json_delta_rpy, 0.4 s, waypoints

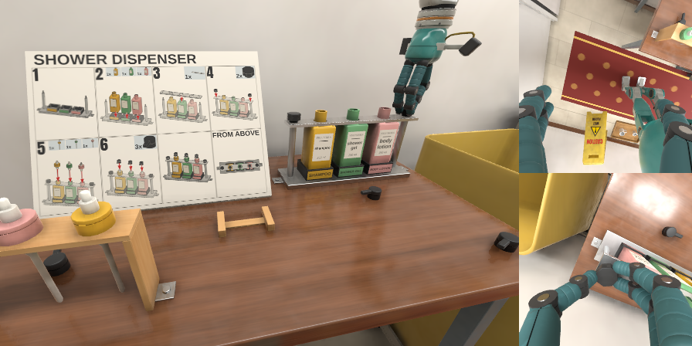R 515 -578 157, 1 0 -100, -22 97 -1, 18, tips 0 -18 145, 12 17 146, -12 17 146. L 344 380 352, 0 0 -100, 0 -100 0, 126, tips 0 75 145, 12 -74 147, -12 -74 147. Base. Head -27 27. Camera 190 -41 264, 79 -40 -45, -45 -89 0

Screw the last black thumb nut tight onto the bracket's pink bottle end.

{"right": {"position": {"x": -1.3, "y": 0.3, "z": -0.1}, "rotation": {"roll": 0.4, "pitch": 0.2, "yaw": -45.5}, "grip": 0.02, "thumb": {"thumb_x": 0.0, "thumb_y": 25.9, "thumb_z": -12.0}, "index": {"index_x": 0.0, "index_y": -18.9, "index_z": -7.0}, "middle": {"middle_x": 0.0, "middle_y": -21.7, "middle_z": -9.0}}, "left": {"position": {"x": -0.2, "y": -0.2, "z": 0.1}}}
